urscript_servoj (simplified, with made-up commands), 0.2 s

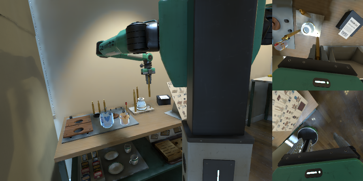R joints 123 69 -107 116 -74 98 -134, 480 -368 472, 0 0 -100, 0 -100 0, 110. L joints 89 47 -101 97 89 -79 81, 608 258 254, -1 0 -100, 51 -86 0, 15. Torso joints 745. Base. Camera -578 164 461, 96 17 -22, 16 -98 -7
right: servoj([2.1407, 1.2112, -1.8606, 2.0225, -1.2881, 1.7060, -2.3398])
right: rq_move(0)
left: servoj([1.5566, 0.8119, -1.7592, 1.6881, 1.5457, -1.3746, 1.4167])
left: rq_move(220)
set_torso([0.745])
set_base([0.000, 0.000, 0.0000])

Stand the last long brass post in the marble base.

left: servoj([1.5490, 0.8098, -1.7610, 1.6855, 1.5403, -1.3684, 1.4172])
left: rq_move(255)
